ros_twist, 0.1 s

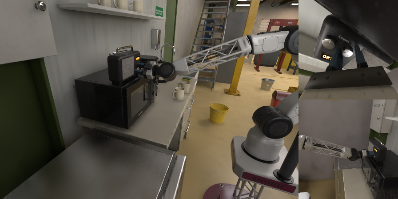R 822 162 339, 100 0 0, 0 71 -71, 35. Camera 397 1041 575, 34 -85 -41, -93 -38 2

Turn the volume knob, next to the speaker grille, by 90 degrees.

twist: {linear: {x: -0.052, y: -0.003, z: -0.008}, angular: {x: 0.00, y: 0.00, z: 0.00}}
gripper: {position: 0.042}
